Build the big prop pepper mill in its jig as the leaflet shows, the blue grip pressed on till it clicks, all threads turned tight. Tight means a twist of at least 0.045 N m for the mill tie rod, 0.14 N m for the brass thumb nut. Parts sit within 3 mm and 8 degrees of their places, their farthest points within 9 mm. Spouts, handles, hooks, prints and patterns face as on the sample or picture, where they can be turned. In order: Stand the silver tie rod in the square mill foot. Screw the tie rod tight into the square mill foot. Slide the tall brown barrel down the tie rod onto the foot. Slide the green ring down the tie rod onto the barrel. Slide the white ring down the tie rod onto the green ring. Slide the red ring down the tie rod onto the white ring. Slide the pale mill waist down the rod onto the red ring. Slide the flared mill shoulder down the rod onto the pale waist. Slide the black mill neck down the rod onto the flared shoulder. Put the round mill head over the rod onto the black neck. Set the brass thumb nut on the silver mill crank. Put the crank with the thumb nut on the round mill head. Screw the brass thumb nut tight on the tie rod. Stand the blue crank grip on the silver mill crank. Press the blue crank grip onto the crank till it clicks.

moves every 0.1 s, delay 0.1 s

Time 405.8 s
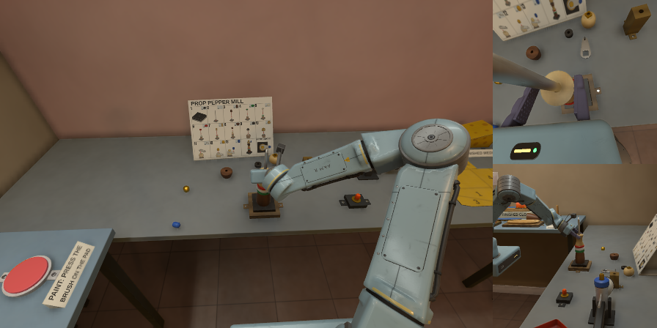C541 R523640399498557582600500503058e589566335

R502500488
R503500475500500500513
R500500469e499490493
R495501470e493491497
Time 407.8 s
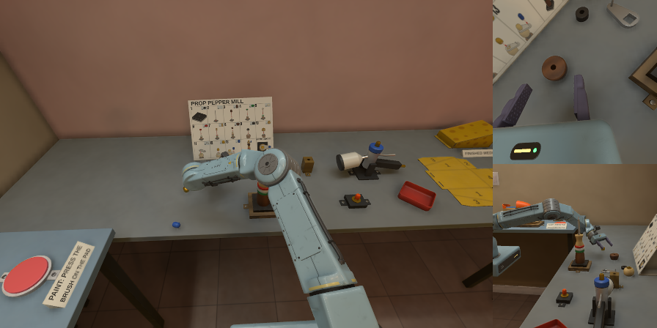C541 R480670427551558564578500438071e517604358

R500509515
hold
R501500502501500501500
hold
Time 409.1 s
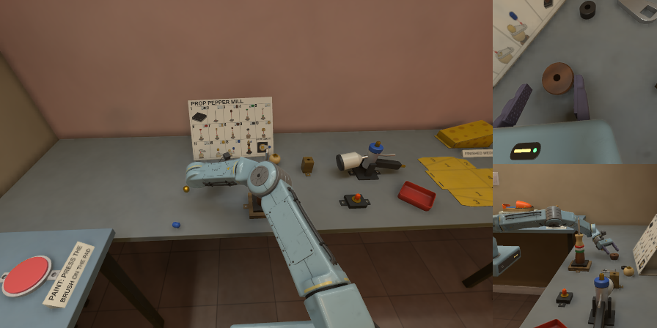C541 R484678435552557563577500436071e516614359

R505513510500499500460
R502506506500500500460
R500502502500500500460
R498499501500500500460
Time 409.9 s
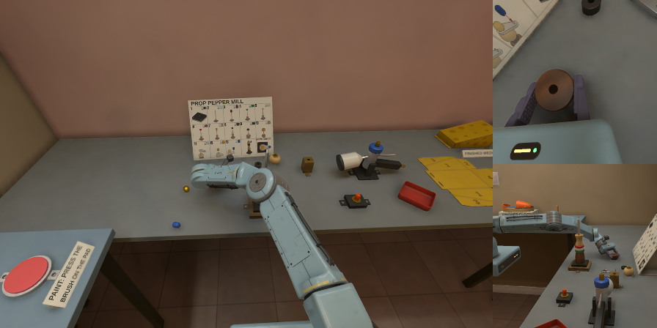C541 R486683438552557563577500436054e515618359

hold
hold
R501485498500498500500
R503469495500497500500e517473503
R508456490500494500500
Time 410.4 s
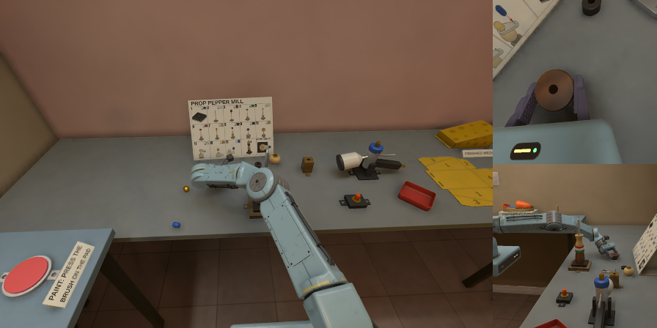C542 R486679438551557564579499438054e519612359

R510454485500491500500
R513451481500490500500
R514452478499489500500e539448492
R515454477499489500500e539453489
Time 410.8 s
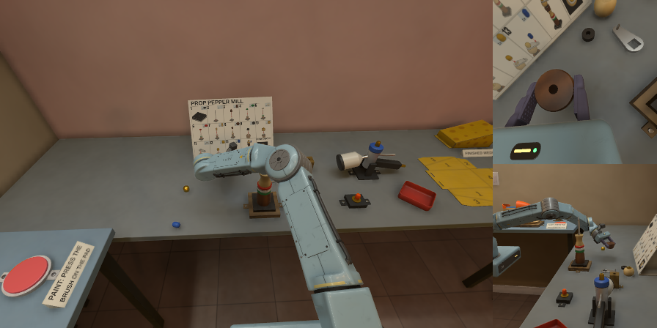C541 R490658431542557571586500449054e534590357

R515454476500489500500e538454484
R515454475500489500500e536456481
R516454475499489500500e536457477
R517454475499489500500e535459474
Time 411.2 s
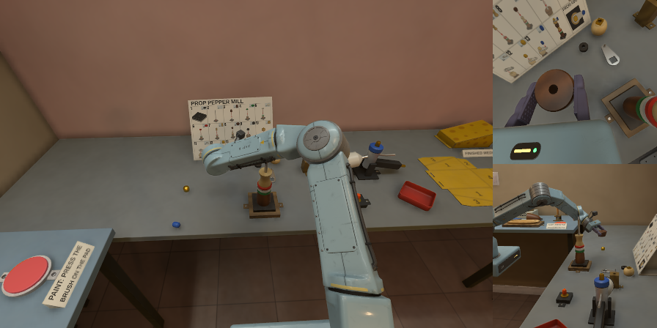C541 R496638421529557577594500465054e550571349

R517455475499489500500e535462471
R517455475500489500500e535464468
R517456475500489500500e535468466
R519458475499490500500e535471464
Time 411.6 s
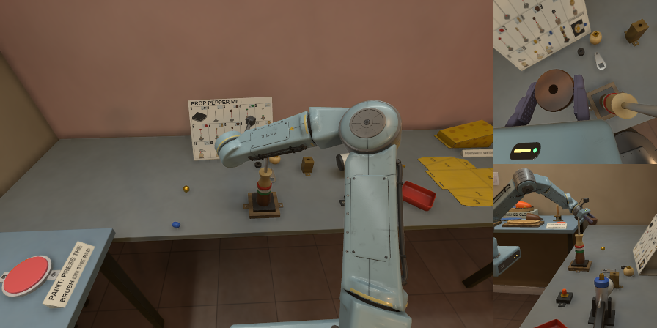C541 R503618410515557581598500481054e565555336

R520462477499491500500e534476464
R517473484500493500500
R513486491500496500500
R507494497
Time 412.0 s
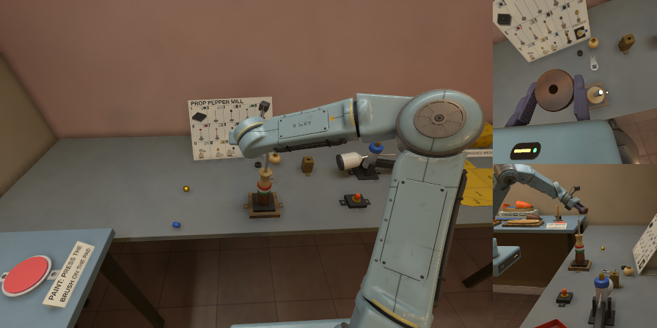C541 R511604401506557582600500493054e576547324

hold
R500500500
hold
hold
hold
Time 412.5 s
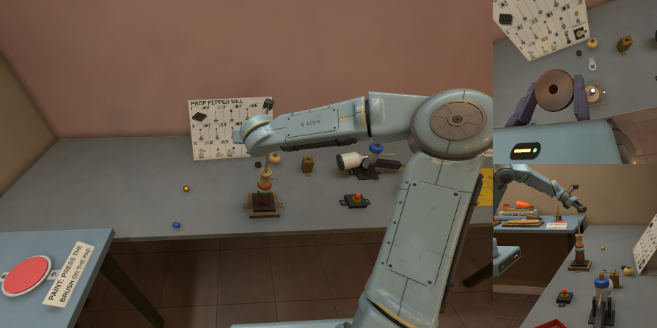C541 R512603401505557582600500494054e577547323

R511500498
R523500496e520500490
R530501495e525502488
R527504496e523503488
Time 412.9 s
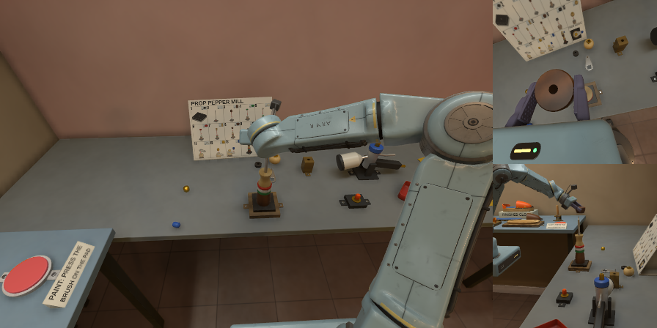C541 R520603399505557582600500493054e583547319

R517507497
R508510499
R501512500
R500512500
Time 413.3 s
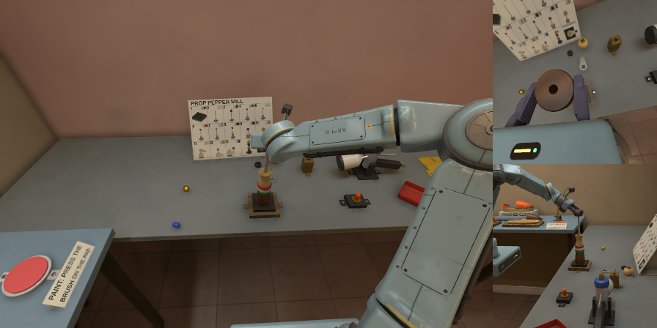C541 R525607398505557582600500493054e587549318

R500513500
R500517500e503510511
R500527500499499500500e504516516
R500535500e503520520
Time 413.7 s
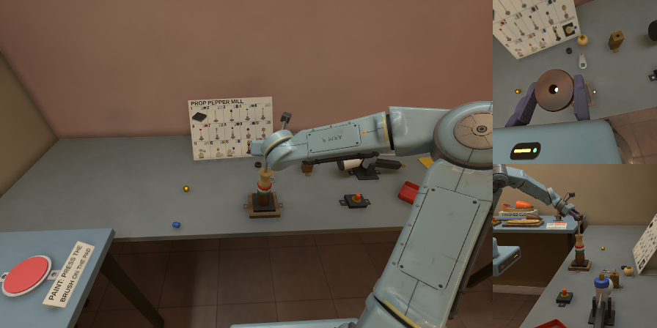C541 R524615398505557582600500494054e588553323

R500539500e501523522
R500538500e500523521
R500529500e500519516
R500518499500500500514e500512510
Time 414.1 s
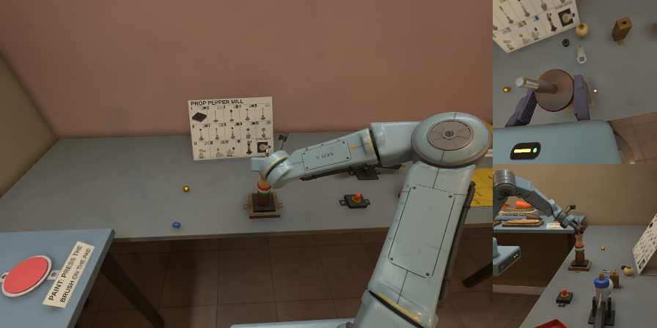C541 R524631398505558582600500494054e589562332

R500507499e500506505
R500502500
hold
hold
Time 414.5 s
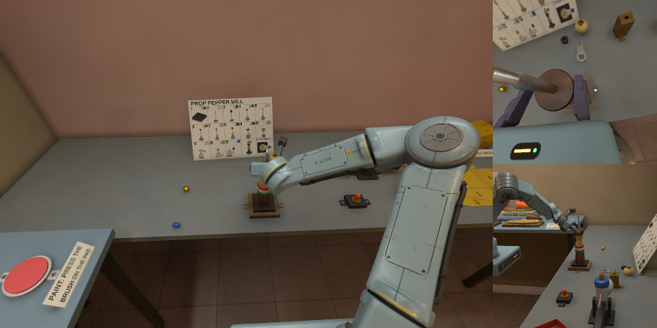C541 R524633398505558582600500494068e589564333

hold
R501500489
R502500477500500500487
R502501470e499489490
R503503471e501492491
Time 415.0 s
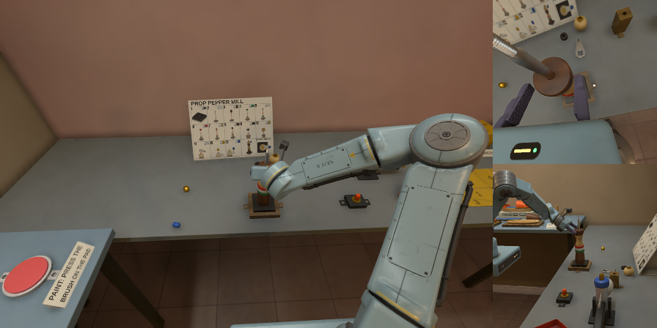C541 R525633390505557582600500494059e589560330

R512509474499497500500e515500489
R523515478497494500500e532509486
R532521487496491500500e545521483
R534523497496490500500e549528480
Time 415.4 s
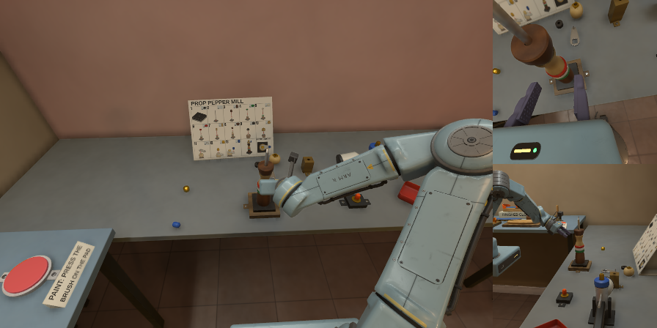C541 R533638381498560580600500502055e601564324

R532524510496490500500e545531482
R528523521496490499500e535529487
R522522533495489499500e523526495
R516520541495490500500
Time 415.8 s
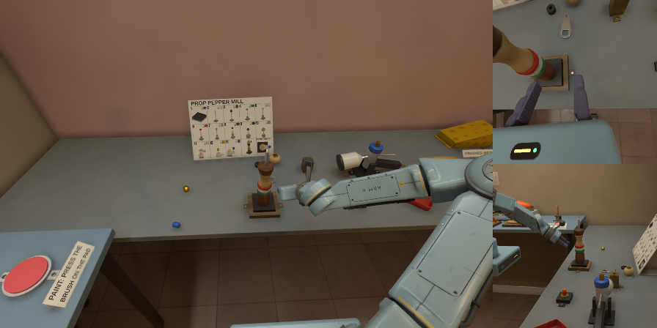C541 R545648389487565575598500518055e616576319

R509518547496490500500
R501516549497491499500
R495515549497492499500
R491514550496492499500e471504530
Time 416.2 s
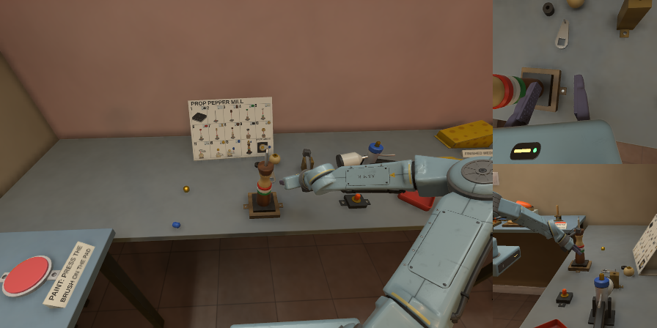C541 R547656410478569569595500531055e611580327

R488513547497493499500e465502531
R484513546497494499500e458499532
R481513545497495499500e455502532
R479512542498496499500e466517529
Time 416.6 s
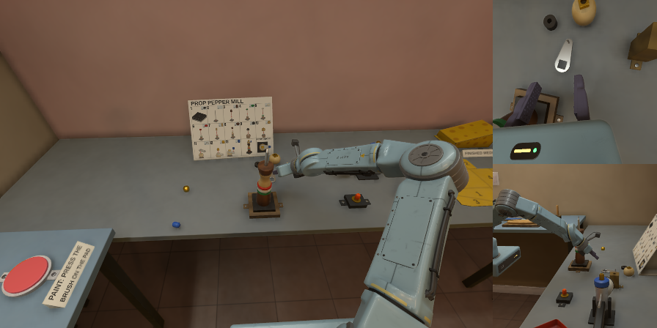C541 R541662431472573563592501539055e594581341

R477514540498496498500e476534528
R474517540498496498500e477543527
R470519538498497498500e472546527
R469519533498498498500e468542523
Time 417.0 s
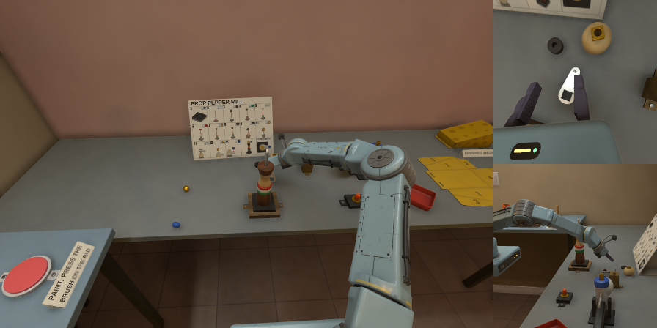C541 R530669448471575559590500544055e582598353

R476516524e472532517
R484512515e480521511
R493505507500500500500e490510505
R497502502
